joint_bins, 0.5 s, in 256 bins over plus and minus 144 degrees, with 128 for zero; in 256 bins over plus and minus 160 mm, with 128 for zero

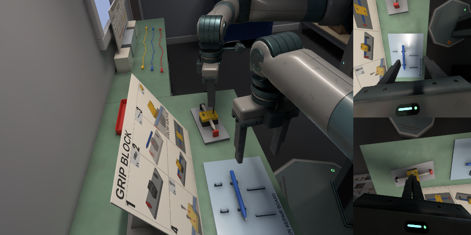R joints 92 2 -83 87 92 -97 83, 567 106 100, 0 0 -100, -4 100 0, 3. L joints 113 71 -97 131 -75 96 -6, 429 362 142, 0 0 -100, -91 -41 0, 82. Torso joints 603. Base. Camera 498 778 597, 22 -74 -64, -97 -21 -9

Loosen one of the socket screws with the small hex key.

128 127 129 129 127 128 76 1 128 128 128 128 128 128 128 164 128 128 128 128
